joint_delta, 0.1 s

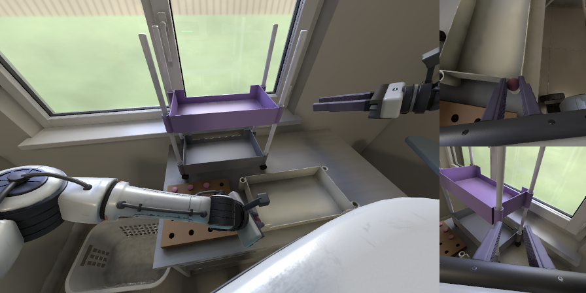R joints 100 124 -89 112 -51 48 134, 399 -513 1144, 85 31 -42, 34 -94 0, 44. L joints 81 -9 -115 99 59 -39 33, 258 -231 839, -1 -54 -84, -100 2 0, 24. Torso joints 400. Base. Head -25 44. Camera 144 -35 1373, 65 -31 -69, -42 -91 0

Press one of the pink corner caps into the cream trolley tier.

R500500499501500499500500 L493523498549457483533476 B500500500
